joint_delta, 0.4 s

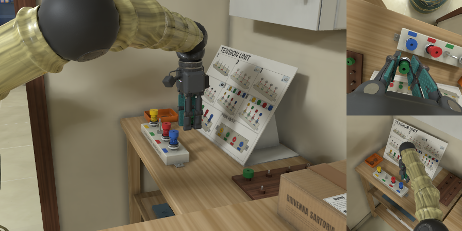R joints 117 11 72 93 -64 -78 52, 698 156 72, 1 0 -100, -37 93 0, 27. Torso joints 492. Camera 700 -866 443, -5 94 -33, 100 5 0

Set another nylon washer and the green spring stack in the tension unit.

R516436527511522509573497
